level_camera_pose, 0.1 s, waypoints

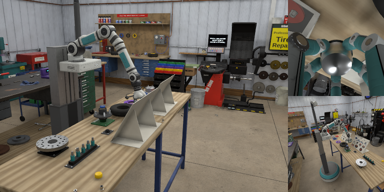R -3 598 1778, 25 96 -13, 67 -8 73, 43, tips 0 -29 146, 29 -10 146, 18 25 146, -17 24 146, -27 -9 146. Base. Camera 670, 0 27 96, 100 -1 0
R499649694525596487567492573043t500500500i500500500m500500500r500500500l500500500 B500500500

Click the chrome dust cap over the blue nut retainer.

R487641690528595485566492575029t500514493i478508489m486482489r514481489l522507488 B500501500
